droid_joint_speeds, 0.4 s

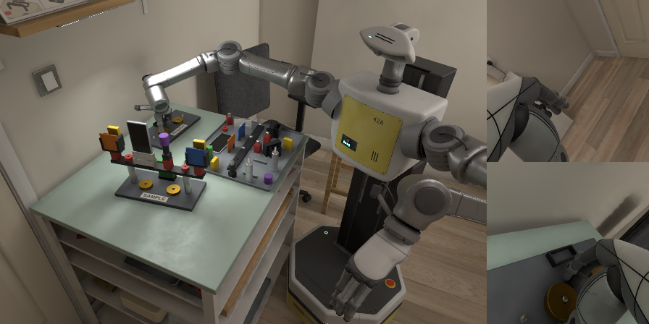R joints 67 88 -86 60 -104 87 -65, 501 -753 35, 3 0 -100, -59 -81 -2, 62, tips 12 12 134, 26 90 136, 7 90 136, -11 44 71. L joints 66 86 -48 126 72 -76 60, 604 338 233, 0 0 -100, -100 0 0, 104, tips 9 10 133, 25 -112 135, 6 -113 135, -11 -113 131. Torso joints 625. Base. Camera 1037 517 872, -49 -63 -61, -79 61 0

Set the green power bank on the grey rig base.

[0.10, 0.07, 0.03, 0.07, -0.03, 0.12, -0.03, 0.40, 0.000, 0.000, 0.000, 0.000, 0.000, 0.000, 0.000, 0.000, 0.000, 0.000, 0.000, 0.000, 0.00, 0.00, 0.00, 0.00, 0.00, 0.00, 0.00, 0.00, 0.000, 0.000, 0.000, 0.000, 0.000, 0.000, 0.000, 0.000, 0.000, 0.000, 0.000, 0.000, 0.000, 0.000, 0.000, 0.000]
